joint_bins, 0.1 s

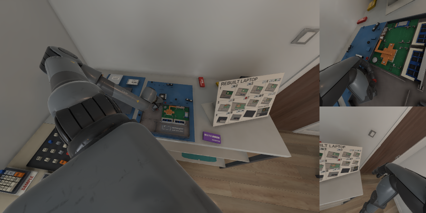R joints 59 74 -26 98 -108 87 -149, 582 -241 430, 0 0 -100, 100 0 0, 96, tips 17 -13 122, 29 106 123, 6 107 125, -18 107 121. L joints -8 92 -45 126 21 -44 79, 371 387 22, -23 6 -97, -96 -18 22, 0, tips 17 -36 107, 24 -53 109, 6 -44 65, -13 -41 58. Torso joints 738. Base. Head 48 55. Camera 99 53 662, 39 43 -82, 74 -68 0

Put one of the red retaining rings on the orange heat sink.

128 128 128 128 128 128 128 255 128 128 128 128 128 128 128 128 128 128 128 128 129 128 128 127 129 128 127 0 128 129 128 128 126 128 128 128 128 128 128 128 128 128 128 128 128 128
